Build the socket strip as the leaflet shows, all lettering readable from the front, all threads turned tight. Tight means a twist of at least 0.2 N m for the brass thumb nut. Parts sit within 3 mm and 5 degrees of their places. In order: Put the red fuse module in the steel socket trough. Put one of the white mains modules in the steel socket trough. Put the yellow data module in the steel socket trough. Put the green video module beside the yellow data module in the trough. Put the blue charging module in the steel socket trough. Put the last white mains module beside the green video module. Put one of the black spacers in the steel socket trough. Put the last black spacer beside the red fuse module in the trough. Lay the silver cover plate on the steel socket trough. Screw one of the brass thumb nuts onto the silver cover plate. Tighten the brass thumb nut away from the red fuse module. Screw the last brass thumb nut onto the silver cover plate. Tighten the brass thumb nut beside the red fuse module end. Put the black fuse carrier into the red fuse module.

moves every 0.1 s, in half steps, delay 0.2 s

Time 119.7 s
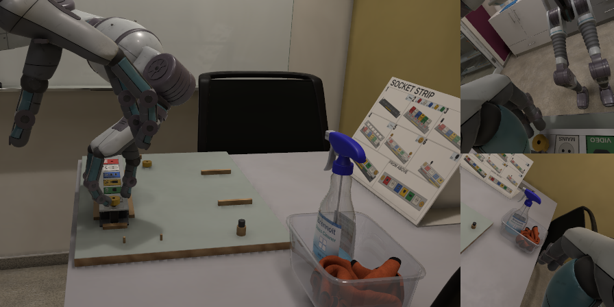C518 R456542400500600501597500524119t521486652i530630654m506630655e395545298 L446600487499600501556500583032t522468653i534416655m509416654e385524580

L498498501496402498500e426456552
L499498498497412497500
L497498497499426498500
L497496497496444498500e468436505
L499500498496452498500
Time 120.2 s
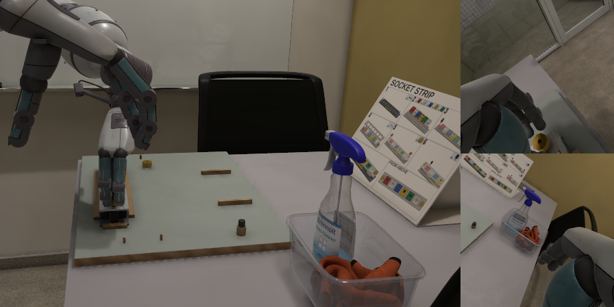C518 R456542400500600501597500524119t521486652i530630654m506630655e395545298 L446600487499600500472499596032t522468654i534416655m509416654e369511592

L499500498499454498500
L497502497502456499500
L500498497502460499500
L499498498500464500500e504416448
L497500500500466500500e500458474
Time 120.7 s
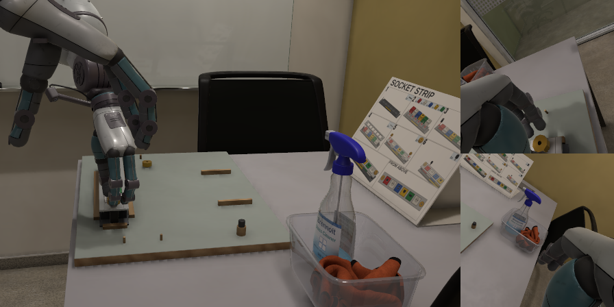C518 R456542400500600501597500524119t521486652i530630654m506630655e395545298 L446600487500600499435501576032t522468654i534416655m509416654e367488583

L497502500500466500500e496508508
L500500503500466500500e495544529
L503500503500466500500e496562539
L500498500502468499500e499564534
L499500498502460499500e505574532
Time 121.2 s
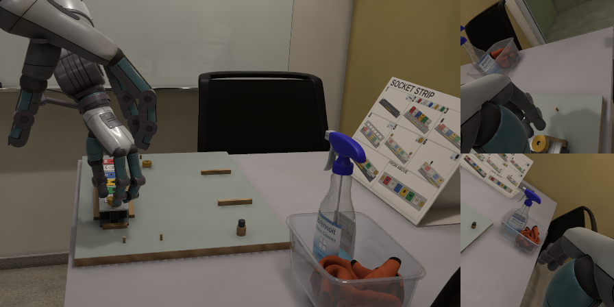C518 R456542400500600501597500524119t521486652i530630654m506630655e395545298 L445600487500600499415501553032t522468654i534416655m509416654e366490585

L500500500500440500500e518574519
L501502502500422500500
L502502499501412502500e559510458
L501500494503402500500e579492429
L499500496503394500500e588486408
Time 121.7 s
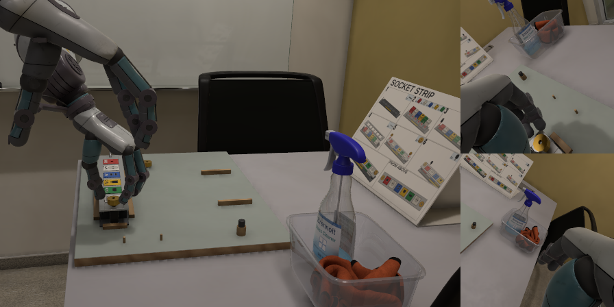C518 R456542400500600500597500524119t521486652i530630654m506630655e395545298 L446600487500600498400500496032t522468654i534416655m509416654e373504586

L499502496504388502500
L500502497504392502500e585502401
L499502496504414502500e563500421
L499500498504442502500e538482439
L497502500503472503500
